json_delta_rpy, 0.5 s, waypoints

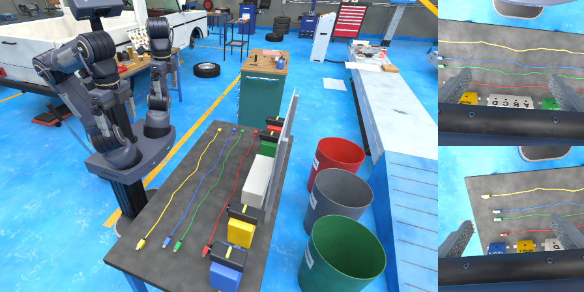R 302 -330 1297, 0 0 -100, 1 100 0, 110. L 305 -55 1298, 0 0 -100, -1 100 0, 110. Base. Camera 807 -785 1665, -28 75 -60, 93 36 0

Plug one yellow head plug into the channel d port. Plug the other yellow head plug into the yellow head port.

{"right": {"position": {"x": 14.6, "y": -10.8, "z": -71.4}, "rotation": {"roll": 0.0, "pitch": -5.8, "yaw": -15.7}, "grip": 0.49}, "left": {"position": {"x": 12.7, "y": 73.2, "z": -69.2}, "rotation": {"roll": -0.1, "pitch": -6.1, "yaw": 15.9}, "grip": 0.59}, "base": {"forward": 0.0, "left": -0.2, "turn_left": 0.0}}
